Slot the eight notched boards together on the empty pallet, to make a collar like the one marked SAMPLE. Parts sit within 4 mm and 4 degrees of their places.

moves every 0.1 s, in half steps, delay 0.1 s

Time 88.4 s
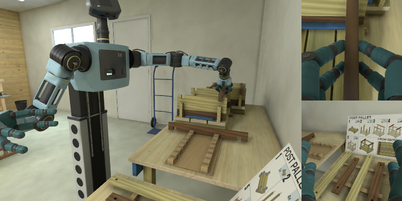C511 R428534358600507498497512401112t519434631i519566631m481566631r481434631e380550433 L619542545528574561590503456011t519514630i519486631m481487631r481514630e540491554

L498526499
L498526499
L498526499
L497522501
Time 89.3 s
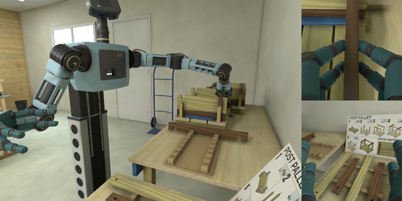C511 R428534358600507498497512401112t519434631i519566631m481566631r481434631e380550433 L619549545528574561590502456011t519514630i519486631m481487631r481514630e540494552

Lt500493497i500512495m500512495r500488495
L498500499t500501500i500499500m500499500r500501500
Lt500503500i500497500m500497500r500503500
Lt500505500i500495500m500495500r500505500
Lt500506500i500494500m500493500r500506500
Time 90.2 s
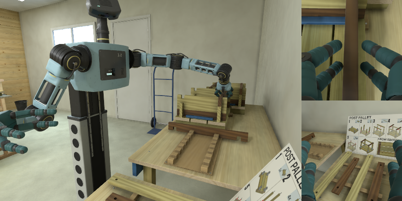C511 R428534358600507498497512401112t519434631i519566631m481566631r481434631e380550433 L619549545528574561590503456027t519521631i519478631m481478631r481522630e540494552

L497450501r500500501
L495424496500504500500
L489408486500510500500
L480420468499524502500
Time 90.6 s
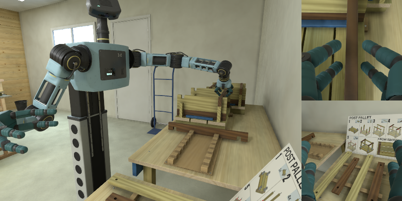C511 R428534358600507498497512401112t519434631i519566631m481566631r481434631e380550433 L619543545528574561590502456028t519522631i519478631m481478631r481522631e540491554

L472440453499536502500
L465464443499546502500
L462480437499550502500e489484541
L460492436498552504500e488486539
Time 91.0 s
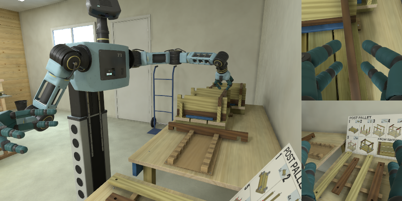C511 R428534358600507498498512401112t519434631i519566631m481566631r481434631e380550433 L616533539536574557583502444028t519522631i519478631m481478631r481522631e539487560

L461498434498552504500
L460500436498552504500
L458500435498552504500
L456500434496552503500
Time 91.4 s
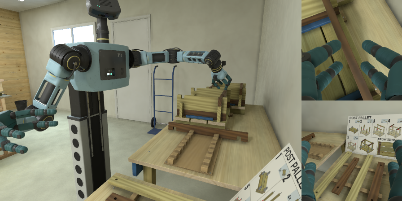C511 R428534358600507498498512401112t519434631i519566631m481566631r481434631e380550433 L610531528551575542561503421028t519522631i519478631m481478631r481522631e537485566

L455500433496552503500
L453500432496552503500
L451500432496552503500
L448500432498552504500
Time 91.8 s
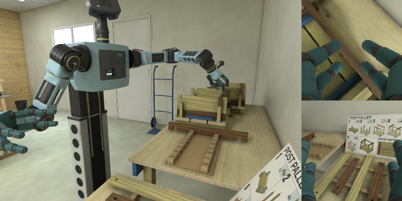C511 R428534358600507498498512401112t519434631i519566631m481566631r481434631e380550433 L604531516560576526537503407028t519522631i519478631m481478631r481522631e535485570

L448500432496552503500
L446500433497552501500
L442500432497554501500
L439500433499554502500
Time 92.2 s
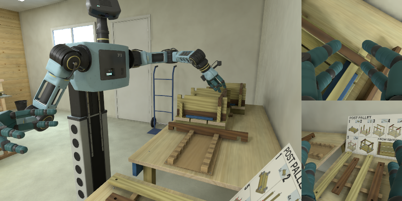C511 R428534358600507498497512401112t519434631i519566631m481566631r481434631e380550433 L596531505564577507509502400028t519522631i519478631m481478631r481522631e534485573

L438500432498552504500
L438504432498552504500e497494505
L437514433496552503500
L440536440496548503500
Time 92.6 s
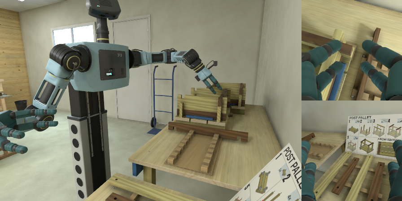C511 R428534358600507498497512401112t519434631i519566631m481566631r481434631e380550433 L586531493562577489480502402028t519522631i519478631m481478631r481522631e534485574

L449560449496540503500
L466584465497528501500
L480600481499516502500
L490608493
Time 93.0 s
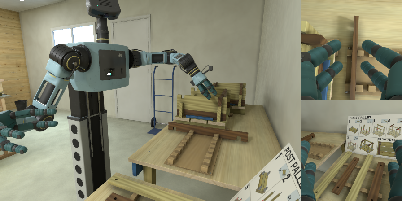C511 R428534358600507498497512401112t519434631i519566631m481566631r481434631e380550433 L578539484557578474458500409028t519522631i519478631m481478631r481522631e534487574

L494610499
L495612502
L496610503e507536477
L496598503
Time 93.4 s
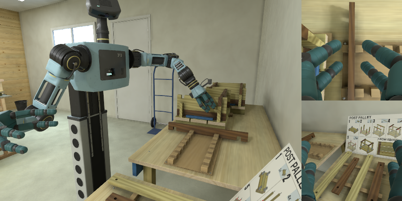C511 R428534358600507498497512401112t519434631i519566631m481566631r481434631e380550433 L577556483556578472455500411028t519522631i519478631m481478631r481522631e535493571

L499582502
L496554503
hold
hold
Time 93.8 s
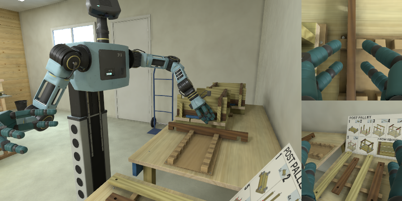C511 R428534358600507498497512401112t519434631i519566631m481566631r481434631e380550433 L577570483556578472455500411028t519522631i519478631m481478631r481522631e536498568

L499502502
hold
hold
L500516500
L502534501498500499500
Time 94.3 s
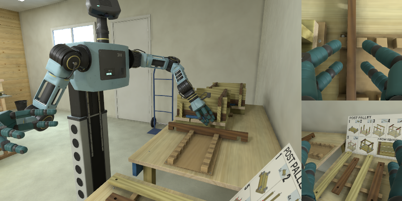C511 R428534358600507498497512401112t519434631i519566631m481566631r481434631e380550433 L577572483556578472455500411028t519522631i519478631m481478631r481522631e536498568

L499552502
L501558503
L497556501
L499550502
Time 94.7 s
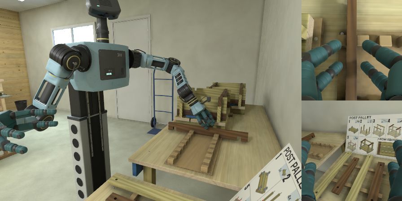C511 R428534358600507498497512401112t519434631i519566631m481566631r481434631e380550433 L577577483556578472455500411028t519522631i519478631m481478631r481522631e536501566

L496538503
L497522501t500495500i500505500m500505500r500494500
L499510502
L499504502t500495500i500505500m500505500r500494500
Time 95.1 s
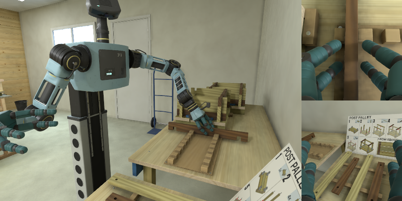C511 R428534358600507498497512401112t519434631i519566631m481566631r481434631e380550433 L577585483556578471455500411028t519522631i519478631m481478631r481522631e536505564

Lt500495500i500505500m500505500r500494500
Lt500495500i500505500m500505500r500494500
Lt500499500i500505500m500499500r500499500
Lt500490495i500516493m500516493r500483492
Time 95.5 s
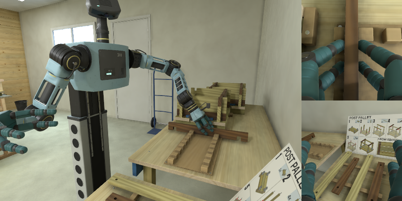C511 R428534358600507498497512401112t519434631i519566631m481566631r481434631e380550433 L577586483556577471455500411015t519515632i519484632m481483631r481515632e536505564

Lt500479489i500531482m500532482r500468481
Lt500471483i500541470m500541471r500458469
L499486502t500473484i500540471r500460470
L499466502e503478508
L499432502
L499400502
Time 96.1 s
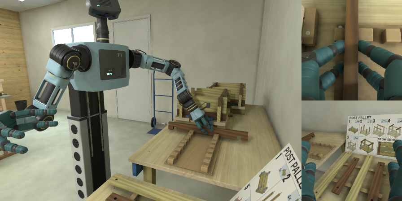C511 R428535358600507498497512401112t519434631i519566631m481566631r481434631e380550433 L577584483556578471455499411011t519513630i519486631m481485630r481513631e536504565

L497372501
L499356502
L499348502
L499346502
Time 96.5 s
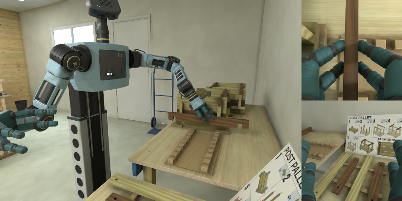C511 R428534358600507498497512401112t519434631i519566631m481566631r481434631e380550433 L577567483556577471455499411011t519513630i519486631m481485630r481513631e535497569

Re500500500 L499346511502496501500e490446524
L501350525502490501500e487448527
L502370550500478500500e481458535
L503402580500466500500e474474545
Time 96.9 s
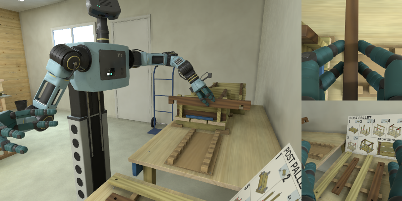C511 R428534358600507498497512401112t519434631i519566631m481566631r481434631e380550433 L577546484557577472456499410011t519513630i519486631m481485630r481513631e534489574

L505438603500456500500e468488551
L506468614500450500500
L506486616500448500500
L504494615502446501500
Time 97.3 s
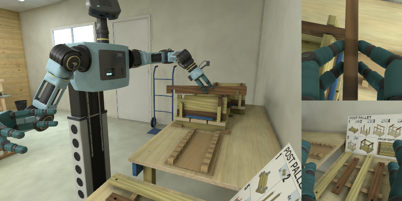C511 R428534358600507498498512401112t519434631i519566631m481566631r481434631e380550433 L578531498561577484476499403011t519513630i519486631m481485630r481513631e529486582

L500498614502446501500
L497500610502446501500
L496500607500446500500
L493498606500446500500
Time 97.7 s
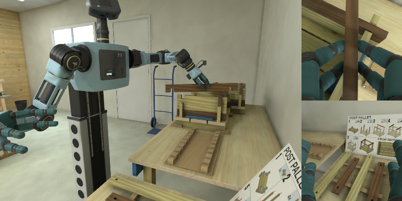C511 R428534358600507498498512401112t519434631i519566631m481566631r481434631e380550433 L579530516563578502504499400011t519513630i519486631m481485630r481513631e523487589

L490498602502446501500
L487498599502444501500
L487498594502444501500
L486498593502446501500
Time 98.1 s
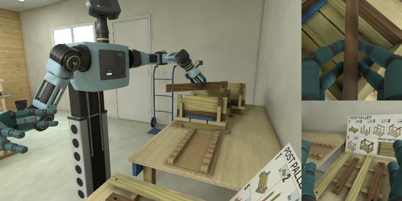C511 R428534358600507498498512401112t519434631i519566631m481566631r481434631e380550433 L578530533560578520533499406011t519513630i519486631m481485630r481513631e519488594

L485498590502446501500
L483500590500446500500
L484500588500446500500
L482500587500446500500
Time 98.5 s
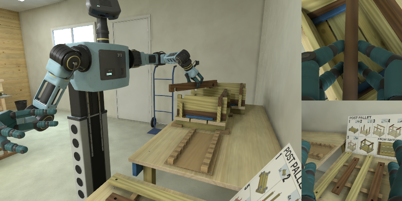C511 R428534358600507498497512401112t519434631i519566631m481566631r481434631e380550433 L575530548551578536559499419011t519513630i519486631m481485630r481513631e515489597

L482502587502446501500t500475485i500540470r500461471
L483506585502448501500
L484514579502452501500
L485524566500460500500
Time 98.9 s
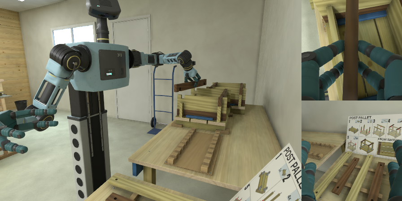C511 R428534358600507498497512401112t519434631i519566631m481566631r481434631e380550433 L573531562539578549579499439011t519513630i519486631m481485630r481513631e511490600

L488526548500470500500
hold
L495508511
hold
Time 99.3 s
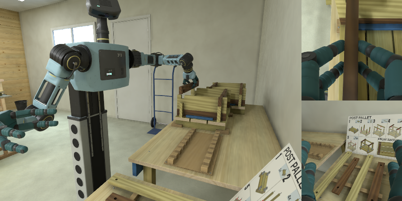C511 R428534358600507498497512401112t519434631i519566631m481566631r481434631e380550433 L571535571529578555589499455011t519513630i519486631m481485630r481513631e509490601

hold
hold
L499504502502500501500
L501512503502498501500
L501522503
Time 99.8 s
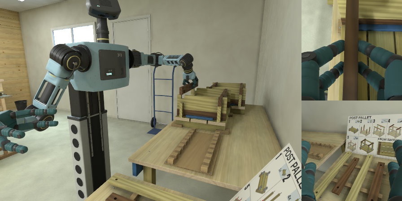C511 R428534358600507498497512401112t519434631i519566631m481566631r481434631e380550433 L571535571528578556590499456011t519513630i519486631m481485630r481513631e509490601

L499528502
L498532499
L498532499t500475486
L498530499
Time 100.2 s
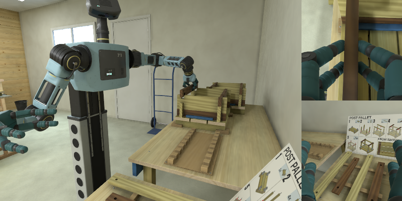C511 R428534358600507498497512401112t519434631i519566631m481566631r481434631e380550433 L571540571527578557590500457011t519513630i519486631m481485630r481513631e510490601

L498526499
L497526501
L497526501
L497526501
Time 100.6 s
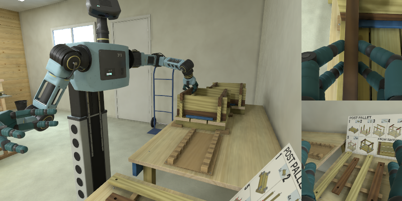C511 R428534358600507498497512401112t519434631i519566631m481566631r481434631e380550433 L571544571527577557590500457011t519513630i519486631m481485630r481513631e510491600

L498524499
hold
hold
L497502501
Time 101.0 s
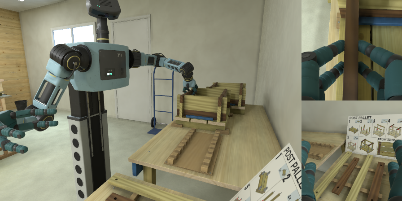C511 R428534358600507498497512401112t519434631i519566631m481566631r481434631e380550433 L571549571527578557590500457011t519513630i519486631m481486630r481513631e511491600

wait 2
Lt500481491i500533479m500532480r500468480
Lt500493497i500512495m500512495r500488495
L499500502t500501500i500499500m500499500r500501500
Lt500503500i500497500m500497500r500503500
Lt500504500i500495500m500495500r500504500
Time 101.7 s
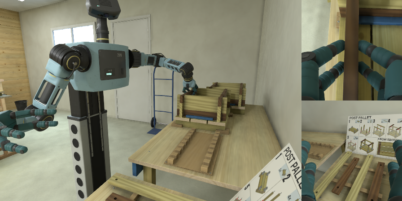C511 R428534358600507498497512401112t519434631i519566631m481566631r481434631e380550433 L571549571527578557590500457015t519515630i519484631m481484631r481515631e511491600

Lt500506500i500495500m500495500r500507500
Lt500505501
Lt500503501r500504500
L498496499
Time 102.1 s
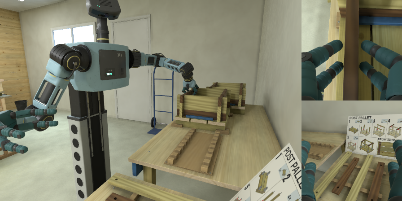C511 R428534358600507498497512401112t519434631i519566631m481566631r481434631e380550433 L571549571527578557590500457025t519521631i519479631m481479631r481521631e511491600

L498478499
L498458499
L500432500501502498500
L503416499502508496500
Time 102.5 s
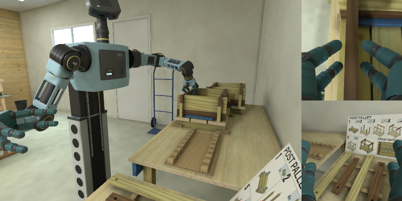C511 R428534358600507498497512401112t519434631i519566631m481566631r481434631e380550433 L571545571527578557590500456027t519522631i519479631m481478631r481522631e510491600

L510416498504518495500
Re499500502 L516426499507530495500t500506500i500494500m500494500r500506500e481506511
L521440497510538494500t500518500i500482500m500482500r500518500
L524452496511544492500t500529500i500471500m500471500r500529500
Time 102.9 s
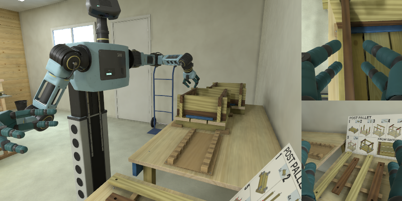C511 R428534358600507498497512401112t519434631i519566631m481566631r481434631e380550433 L573532571535576555585499447033t519525631i519476631m481475631r481525631e508490602

L524462496510544489500t500535500i500464500m500464500r500536500
L523466498510546489500t500527500i500470500m500471500r500530500
L523468498510546489500t500516499i500481499m500481499r500518499
L523468498509546491500
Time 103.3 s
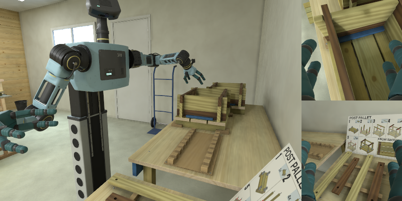C511 R428534358600507498497512401112t519434631i519566631m481566631r481434631e380550433 L577527570549572549572498430102t519560632i519442632m481442632r481558632e504492604

L523470498509544491500
L523474498509540491500
L519478498506534492500
L514482498505526494500
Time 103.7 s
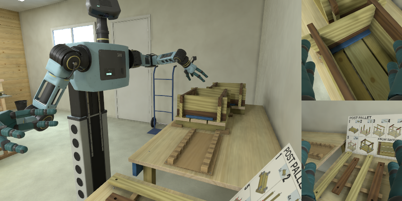C511 R428534358600507498497512401112t519434631i519566631m481566631r481434631e380550433 L581521569565566538551500414112t519566631i519434631m481433631r481565631e498492607

hold
L504494502502508496500
L502498501
hold
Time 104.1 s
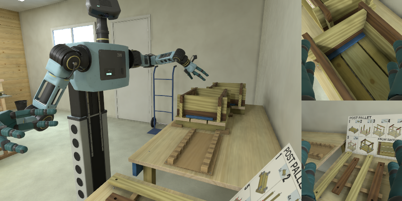C511 R428534358600507498497512401112t519434631i519566631m481566631r481434631e380550433 L583520569569564533543500410112t519566631i519434631m481433631r481565631e495493608

hold
hold
hold
hold
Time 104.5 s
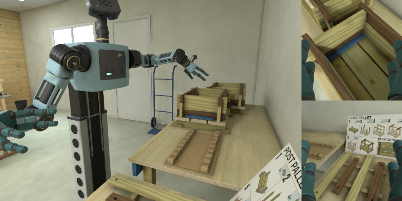C511 R428534358600507498497512401112t519434631i519566631m481566631r481434631e380550433 L583520569570564533542500409112t519566631i519434631m481433631r481565631e494493608

hold
hold
hold
hold
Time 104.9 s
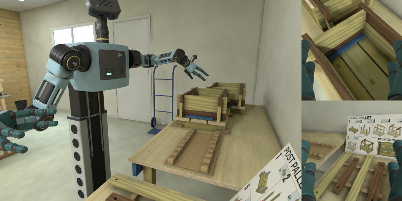C511 R428534358600507498497512401112t519434631i519566631m481566631r481434631e380550433 L583520569570564533542500409112t519566631i519434631m481433631r481565631e494493608

done
